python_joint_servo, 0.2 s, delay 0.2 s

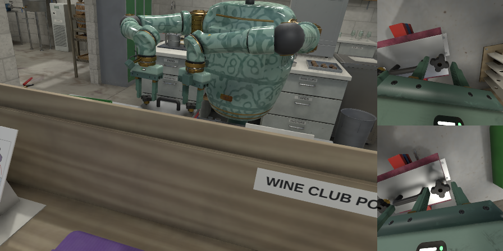R joints 91 39 -90 103 120 -107 -96, 467 -168 165, 0 0 -100, 26 -97 0, 53. L joints 101 12 -102 102 121 -93 112, 403 -3 166, 0 -1 -100, 7 100 -1, 53. Torso joints 365. Base. Camera 1197 553 527, -74 -52 -42, -60 80 7
right.servo_j([1.589, 0.678, -1.566, 1.803, 2.092, -1.872, -1.680])
right.gripper.move(0.053)
left.servo_j([1.765, 0.218, -1.774, 1.776, 2.114, -1.629, 1.956])
left.gripper.move(0.053)
torso.move(0.365)
base.move(0.000, 0.000, 0.000)

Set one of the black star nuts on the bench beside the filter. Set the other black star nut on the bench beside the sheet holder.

right.servo_j([1.691, 0.679, -1.700, 1.811, 2.093, -1.748, -0.812])
left.servo_j([1.645, 0.232, -1.647, 1.774, 2.088, -1.795, 1.110])
